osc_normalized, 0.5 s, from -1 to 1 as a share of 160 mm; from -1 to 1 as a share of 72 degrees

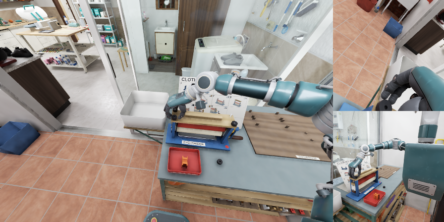R 505 23 203, 0 1 -100, 5 100 1, 29, tips 15 25 124, 24 69 126, 7 69 125, -10 40 66, -21 39 59. Base. Camera 134 8 622, 69 10 -72, 14 -99 0

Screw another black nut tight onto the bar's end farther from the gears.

[0.001, 0.002, -0.008, -0.007, -0.007, 0.754, 0.39, 0.000, 0.000, 0.000, 0.000, 0.000, 0.000, 0.000, 0.000, 0.000, 0.000, 0.000, 0.000, 0.000, 0.000, 0.000, 0.000, 0.000, 0.000]
